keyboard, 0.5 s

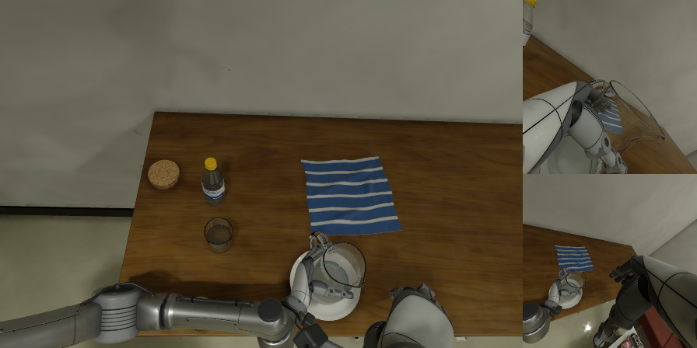R 182 480 56, 0 100 0, 70 0 71, 104, tips 9 -10 133, 25 112 135, 7 113 135, -11 113 131. L 246 825 239, 94 24 25, 25 1 -97, 99, tips 8 13 132, 24 -101 135, 7 -103 136, -11 -107 132. Camera 977, 5 85 52, 100 -6 0

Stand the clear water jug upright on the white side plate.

R> a1 L> f7 s1 x15 thumb 0 1 0
